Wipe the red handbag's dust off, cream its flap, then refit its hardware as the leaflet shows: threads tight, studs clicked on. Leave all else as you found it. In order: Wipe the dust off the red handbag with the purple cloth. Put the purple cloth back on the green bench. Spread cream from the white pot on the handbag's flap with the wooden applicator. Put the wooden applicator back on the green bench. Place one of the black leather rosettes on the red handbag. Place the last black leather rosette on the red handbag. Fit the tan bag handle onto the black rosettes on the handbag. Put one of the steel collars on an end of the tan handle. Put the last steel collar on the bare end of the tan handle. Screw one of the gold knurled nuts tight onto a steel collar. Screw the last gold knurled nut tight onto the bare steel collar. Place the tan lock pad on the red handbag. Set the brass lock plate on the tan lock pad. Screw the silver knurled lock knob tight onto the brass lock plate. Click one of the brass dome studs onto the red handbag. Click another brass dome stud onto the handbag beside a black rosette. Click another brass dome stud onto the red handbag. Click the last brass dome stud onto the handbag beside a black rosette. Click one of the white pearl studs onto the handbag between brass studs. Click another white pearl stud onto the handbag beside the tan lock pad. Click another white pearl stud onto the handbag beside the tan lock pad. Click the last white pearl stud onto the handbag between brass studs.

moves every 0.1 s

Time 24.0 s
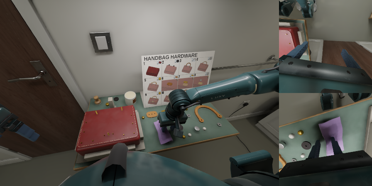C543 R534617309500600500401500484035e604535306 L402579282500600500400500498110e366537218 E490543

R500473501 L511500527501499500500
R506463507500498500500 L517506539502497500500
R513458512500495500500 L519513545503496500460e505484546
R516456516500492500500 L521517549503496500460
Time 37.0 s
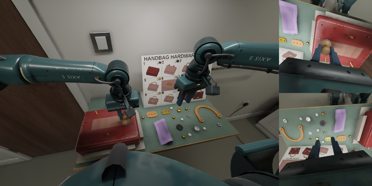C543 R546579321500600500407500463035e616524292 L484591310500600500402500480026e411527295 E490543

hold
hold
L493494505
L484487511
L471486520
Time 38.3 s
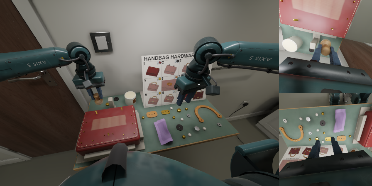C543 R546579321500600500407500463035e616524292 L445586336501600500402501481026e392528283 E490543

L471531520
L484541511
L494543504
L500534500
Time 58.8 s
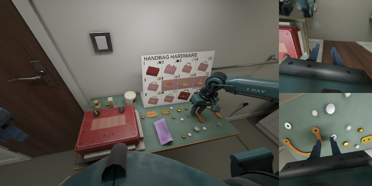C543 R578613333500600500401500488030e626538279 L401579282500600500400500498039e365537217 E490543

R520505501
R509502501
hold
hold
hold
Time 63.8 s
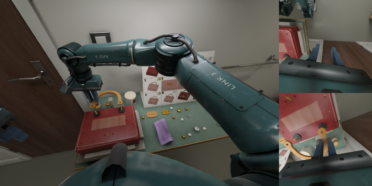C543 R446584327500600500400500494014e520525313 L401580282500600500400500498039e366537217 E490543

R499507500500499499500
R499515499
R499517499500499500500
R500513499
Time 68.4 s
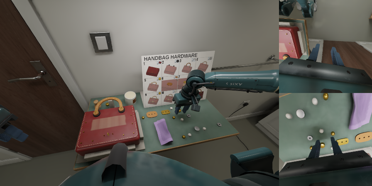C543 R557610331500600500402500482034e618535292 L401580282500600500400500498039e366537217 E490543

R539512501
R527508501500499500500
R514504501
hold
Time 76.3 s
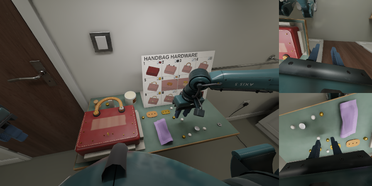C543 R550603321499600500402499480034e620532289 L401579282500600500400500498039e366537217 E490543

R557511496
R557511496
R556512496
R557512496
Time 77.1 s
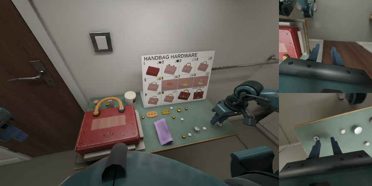C543 R597612318499600501402499481034e633543252 L401579282500600500400500498039e366537217 E490543

R522504498
R509502500500500499500
hold
hold
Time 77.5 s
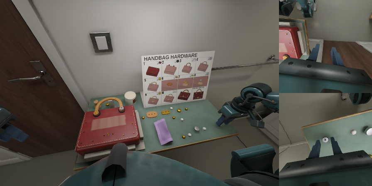C543 R605614318500600500402500481034e633545249 L401580282500600500400500498039e366537217 E490543

hold
R500506502
R501511503
R501513502
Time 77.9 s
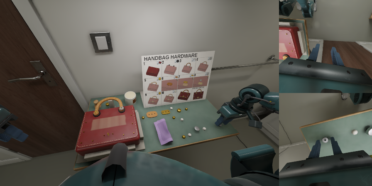C543 R605617318500600500402500481034e633545250 L401580282500600500400500498039e366537217 E490543

R501511500
R500506500
hold
R500501500500500500466
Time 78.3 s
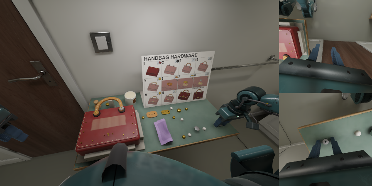C543 R605619319500600501402500481034e633544251 L401580282500600500400500498039e366537217 E490543

hold
hold
hold
hold
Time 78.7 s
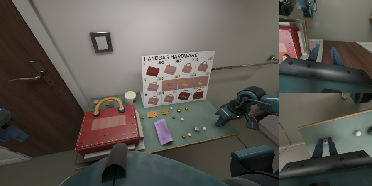C543 R605619319500600501402500481019e633544251 L401580282500600500400500498039e366537217 E490543

hold
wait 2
R495487500
R487474501
R471470501
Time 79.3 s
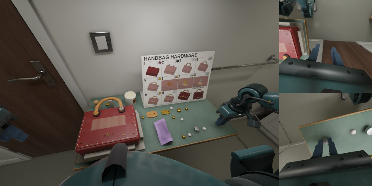C543 R603614319500600501402500481018e633544251 L401580282500600500400500498039e365537217 E490543

R457475501
R448482502
R445488502
R444491501
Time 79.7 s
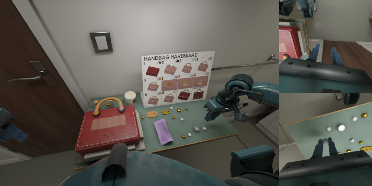C543 R583606319501600500402501481018e631541262 L401580282500600500400500498039e366537217 E490543

R445492500
R445492501e482482547
R444492501
R444491502
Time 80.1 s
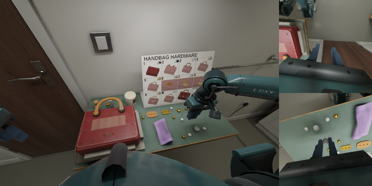C543 R562603319501600500402501480018e624534282 L401580282500600500400500498039e365537217 E490543

R444491500
R445491501
R444491501e458485543
R444492501500500501500e454485539
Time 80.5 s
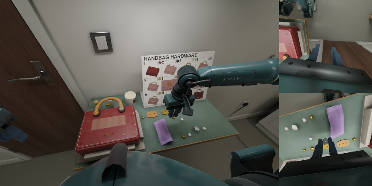C543 R539599319501600500402501480018e607528302 L401580282500600500400500498039e366537217 E490543

R445492501e452488534
R445491501e450491530
R445491501e450491525
R445492501
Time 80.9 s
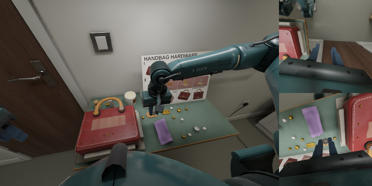C543 R513595318501600500402501481018e586523315 L401579282500600500400500498039e366537217 E490543

R444492501
R444491501
R446491501
R446492501
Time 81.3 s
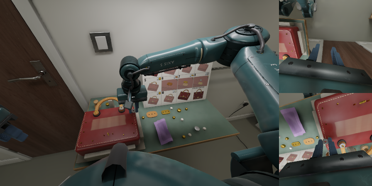C543 R492592318501600500402501480018e563522321 L401579282500600500400500498039e366537217 E490543

R445492501e448496500
R445491501
R445491501
R446492501
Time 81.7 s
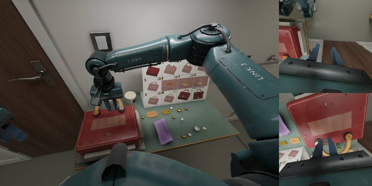C543 R466588318501600500402501481018e540521320 L401579282500600500400500498039e366537217 E490543

R449492501
R459494501
R471496501
R486498501
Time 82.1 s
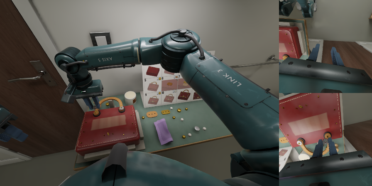C543 R448585318501600500402501480018e523523314 L401579282500600500400500498039e366537217 E490543

R496499501
hold
hold
R500500500
R500501500
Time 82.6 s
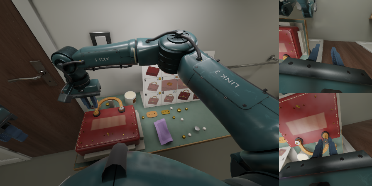C543 R447585318500600500402500480018e522523314 L401579282500600500400500498039e366537217 E490543

R500507500
R500514499
R500515499
R500512500
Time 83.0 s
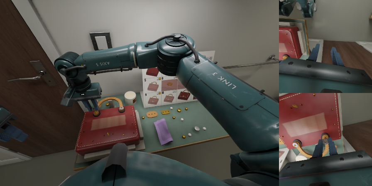C543 R447589318500600500402500480018e522526314 L401579282500600500400500498039e366537217 E490543

R500510500
R500508500
R500504500
hold
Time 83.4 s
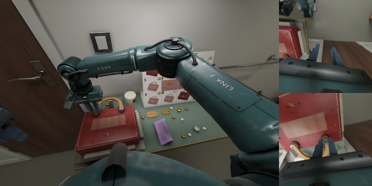C543 R447592318500600500402500480018e521527315 L401579282500600500400500498039e366537217 E490543

hold
hold
R500505500
R500509499
hold
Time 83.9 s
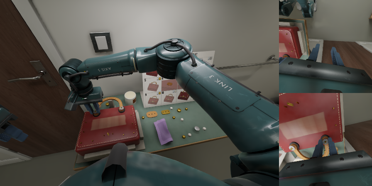C543 R447594318500600500402500480018e521528315 L401579282500600500400500498039e366537217 E490543

R500502500
hold
hold
R500501500500500500510
R500501500501500500508
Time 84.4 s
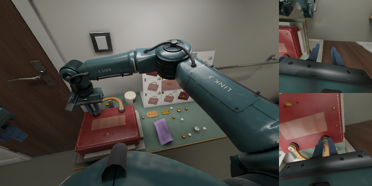C543 R447595318500600500402500480022e521529315 L401579282500600500400500498039e366537217 E490543

hold
R500500500500500500500
R501492500
R501477501
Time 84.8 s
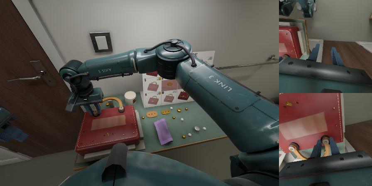C543 R447594318500600500402500480026e522528315 L401579282500600500400500498039e366537217 E490543

R510468502
R525466505
R540477508500500500510
R549494510e548489512
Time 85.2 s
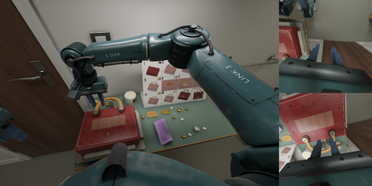C543 R457582320500600501402500480031e532521317 L401579282500600500400500498039e366537217 E490543

R552507509e551497511
R553513509e551501508
R553515510e551504505
R553515510e552504501
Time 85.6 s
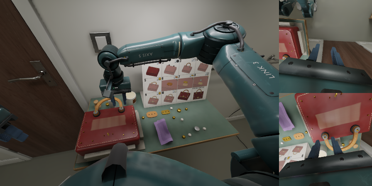C543 R479586325500600501402500480036e554520321 L401580282500600500400500498039e366537217 E490543

R553515510
R553515510
R553514510
R553515510
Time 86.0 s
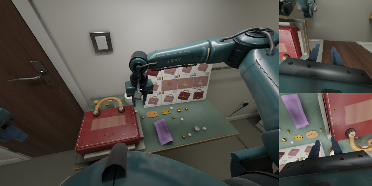C543 R501592329500600501402500480036e575523319 L401579282500600500400500498039e366537217 E490543

R553515510
R553514510e544506482
R553514509
R553514510
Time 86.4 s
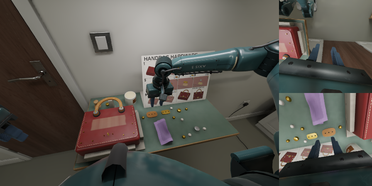C543 R523598334500600501402500480036e594527312 L401580282500600500400500498039e366537217 E490543

R553515510
R553515510
R551516509
R550519509e524508477
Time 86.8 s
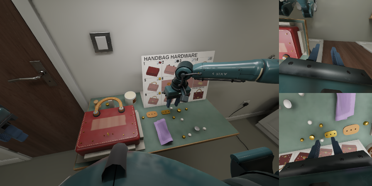C543 R546605338500600501402500480036e609532301 L401580282500600500400500498039e366537217 E490543

R540521508
R526521505
R513516502
hold
